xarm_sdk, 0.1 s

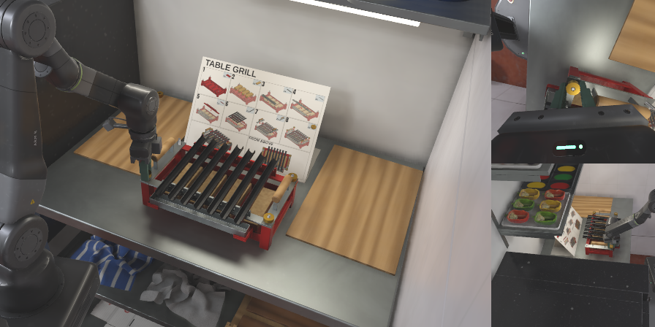R 411 -180 116, 0 0 -100, 99 11 0, 25. Base. Camera -566 -554 982, 78 8 -62, 15 -99 6
arm.set_servo_cartesian([411.5, -179.9, 115.9, -179.9, 0.0, 96.1])
arm.set_gripper_position(195)
base.move(0.0, 0.0, 0.0)

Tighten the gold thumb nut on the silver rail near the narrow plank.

arm.set_servo_cartesian([412.2, -179.5, 116.4, -179.8, 0.0, 68.1])
arm.set_gripper_position(0)
base.move(0.0, -0.1, 0.0)
